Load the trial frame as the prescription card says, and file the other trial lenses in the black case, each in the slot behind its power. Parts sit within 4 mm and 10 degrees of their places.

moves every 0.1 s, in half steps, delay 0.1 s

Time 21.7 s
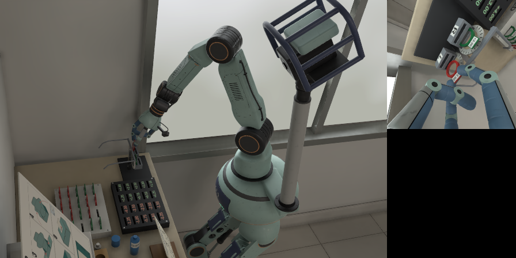C538 R483822635459590485414457473029t500528602i517510647m483509647e550694618

hold
R497502501502492501500
R497504501502486501500
R497504501
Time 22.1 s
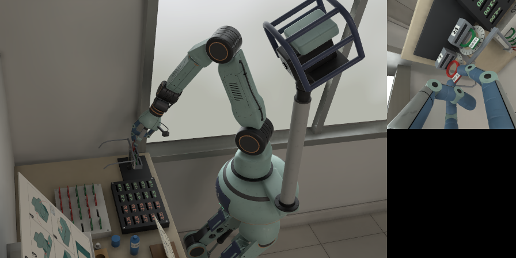C538 R482822635460590483416457468029t500529602i517510647m483509647e549695618

hold
R500504500
R500506500
R500508500
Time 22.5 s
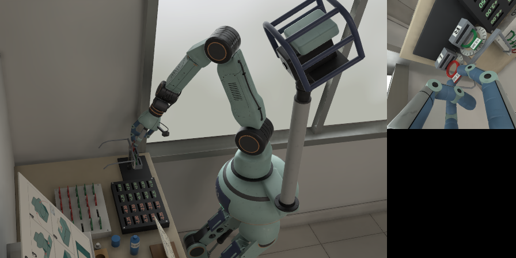C538 R482823635460590483416457468029t500528602i517510647m483509647e548695619

R500508500
R501510498
R501512498
R498516499
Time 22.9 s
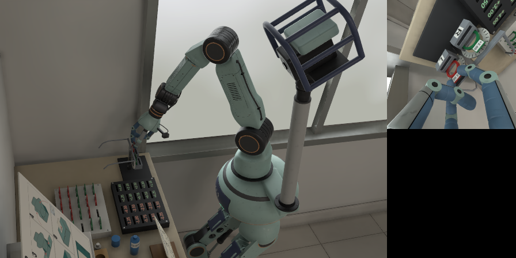C538 R482825635460590483416457467029t500529602i517510647m483509647e547696619

R498516499
R498510499
hold
hold
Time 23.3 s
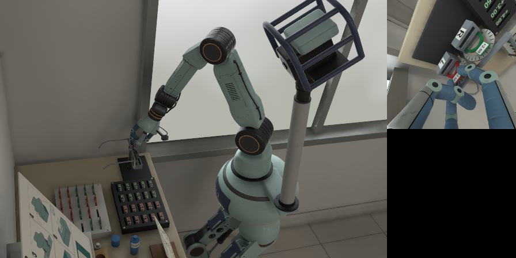C538 R482827635460590483416457468029t500529602i517510647m483509647e545697620

Ri501501500m499501500
hold
Rm499501500
Ri502501500m498501500
hold
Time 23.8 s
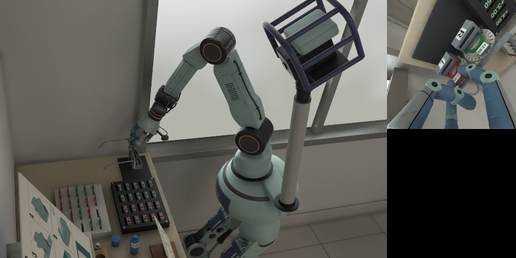C538 R482827635460590483416457468031t500528602i518511647m482510647e545697620

Ri502501500m498501500
hold
Ri502501500
Rm499501500
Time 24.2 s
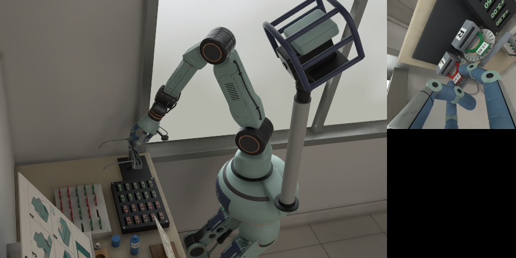C538 R482827635460590483416457468033t500529602i520512647m480511647e545698620

hold
hold
hold
R504482501
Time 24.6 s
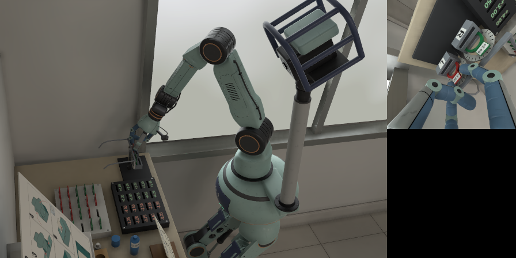C538 R482827635460590483416457468035t500528602i521512647m479512647e545698620

R504460499
R493446481
R480446456501500498500
R467466431501500496500
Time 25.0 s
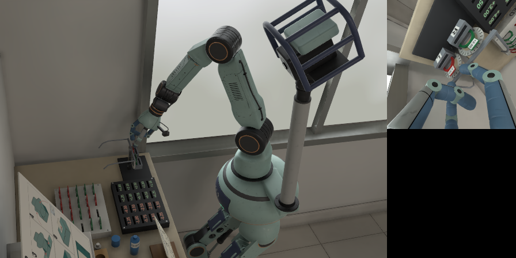C538 R481817631460590484416457467035t500529602i521512647m479512647e553693615

R456486411501502496500
R454496404501502496500
R455498402501502496500
R454500404
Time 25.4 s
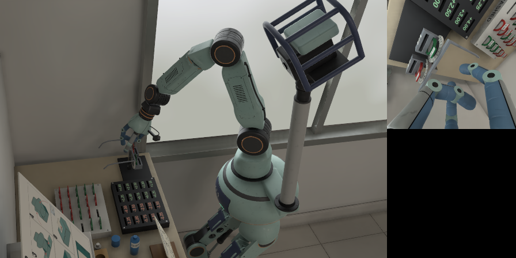C538 R471816610464592486414461468035t500529602i521512647m479512647e551694608

R453500402501502498500
R455498402499502496500
R457498403499502496500
R455500402499502496500
